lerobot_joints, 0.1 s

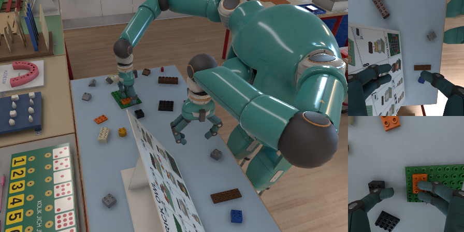R joints 77 73 -77 102 88 -67 124, 463 -287 33, -2 9 -100, 19 -98 -9, 43, tips 0 -31 130, 12 30 131, -12 30 131. L joints 102 71 -74 132 -81 84 -104, 352 162 202, 0 0 -100, -99 13 0, 56, tips 0 37 134, 12 -36 136, -12 -36 136. Torso joints 450. Base. Camera 618 707 804, -26 -71 -65, -95 32 3
{"right_j1.pos": 76.6, "right_j2.pos": 73.4, "right_j3.pos": -77.0, "right_j4.pos": 101.9, "right_j5.pos": 87.9, "right_j6.pos": -67.0, "right_j7.pos": 124.4, "right_grip.pos": 34, "right_thumb_x.pos": 0.0, "right_thumb_y.pos": -30.9, "right_thumb_z.pos": 129.6, "right_index_x.pos": 11.5, "right_index_y.pos": 29.5, "right_index_z.pos": 131.0, "right_middle_x.pos": -11.5, "right_middle_y.pos": 29.7, "right_middle_z.pos": 131.3, "left_j1.pos": 101.9, "left_j2.pos": 71.2, "left_j3.pos": -74.2, "left_j4.pos": 132.1, "left_j5.pos": -80.9, "left_j6.pos": 84.3, "left_j7.pos": -103.9, "left_grip.pos": 44, "left_thumb_x.pos": 0.0, "left_thumb_y.pos": 37.2, "left_thumb_z.pos": 134.5, "left_index_x.pos": 11.5, "left_index_y.pos": -36.0, "left_index_z.pos": 135.8, "left_middle_x.pos": -11.5, "left_middle_y.pos": -36.0, "left_middle_z.pos": 135.8, "t1.pos": 450.0, "forward.pos": 0.0, "left.pos": 0.0, "turn_left.pos": 0.0}

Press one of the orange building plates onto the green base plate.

{"right_j1.pos": 76.4, "right_j2.pos": 72.8, "right_j3.pos": -77.0, "right_j4.pos": 101.3, "right_j5.pos": 87.8, "right_j6.pos": -66.8, "right_j7.pos": 124.2, "right_grip.pos": 34, "right_thumb_x.pos": 0.0, "right_thumb_y.pos": -31.1, "right_thumb_z.pos": 128.8, "right_index_x.pos": 11.5, "right_index_y.pos": 29.6, "right_index_z.pos": 130.8, "right_middle_x.pos": -11.5, "right_middle_y.pos": 29.7, "right_middle_z.pos": 130.5, "left_j1.pos": 101.8, "left_j2.pos": 71.1, "left_j3.pos": -74.3, "left_j4.pos": 132.0, "left_j5.pos": -81.0, "left_j6.pos": 84.3, "left_j7.pos": -103.9, "left_grip.pos": 45, "left_thumb_x.pos": 0.0, "left_thumb_y.pos": 37.2, "left_thumb_z.pos": 134.2, "left_index_x.pos": 11.5, "left_index_y.pos": -35.8, "left_index_z.pos": 136.3, "left_middle_x.pos": -11.5, "left_middle_y.pos": -35.8, "left_middle_z.pos": 136.3, "t1.pos": 450.1, "forward.pos": 0.0, "left.pos": 0.0, "turn_left.pos": 0.0}
